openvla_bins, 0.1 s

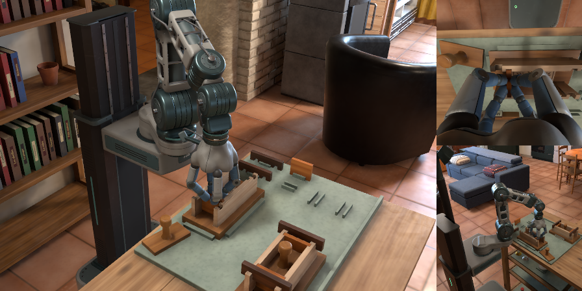R -13 124 1168, -4 86 50, 99 -5 16, 13, tips 0 -17 154, 15 0 153, 0 15 154, -16 0 154. Base. Camera 803, 2 -86 -51

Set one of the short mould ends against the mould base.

128 129 129 128 128 128 0 128 128 128 128 128 128 128 128 128 128 128 128 128 128 128
